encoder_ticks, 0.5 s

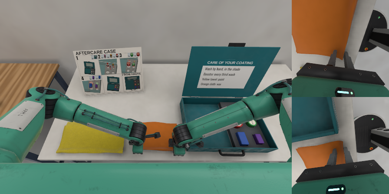R joints 68 35 -127 118 -135 60 14, 330 -157 20, 0 0 -100, -100 3 0, 24. L joints 60 21 -115 109 49 -70 11, 339 36 21, 0 1 -100, -100 3 0, 24. Torso joints 807. Base. Head 0 54. Camera 128 -1 787, 58 0 -82, 0 -100 0
2822,2441,599,3387,507,2731,2211,24,2731,2282,739,3291,2603,1247,2172,24,807,0,0,2048,2047,2668

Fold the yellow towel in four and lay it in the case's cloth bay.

2900,2478,611,3513,553,2794,2222,24,2786,2313,763,3410,2642,1183,2222,27,807,0,0,2048,2047,2668
